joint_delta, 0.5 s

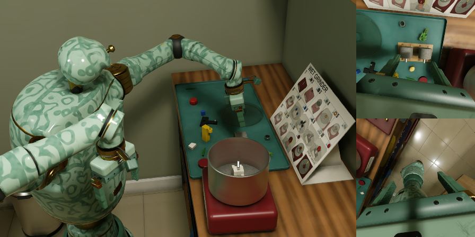R joints 162 55 -122 132 164 -105 116, 311 -229 328, 1 0 -100, -29 -96 -1, 110. L joints 105 71 -96 107 113 -99 82, 491 399 167, 20 6 -98, 28 -96 0, 78. Torso joints 317. Base. Camera 767 -914 1091, -31 76 -57, 94 34 -6

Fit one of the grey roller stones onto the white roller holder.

R500499500500500500501500 L443542487493414579514500 B500500500
